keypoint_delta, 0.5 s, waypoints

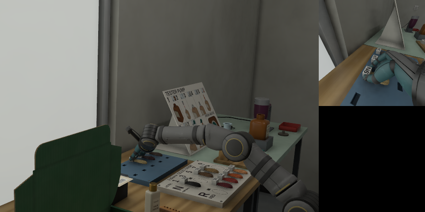R -72 504 1519, -56 76 32, 49 -1 87, 12, tips 13 21 104, 13 55 105, 5 37 61. Base. Camera 521, 1 19 98, 100 -5 0

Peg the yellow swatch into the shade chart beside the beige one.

R507472500506499511494499489t501512497i501490497m500500495 B500500500
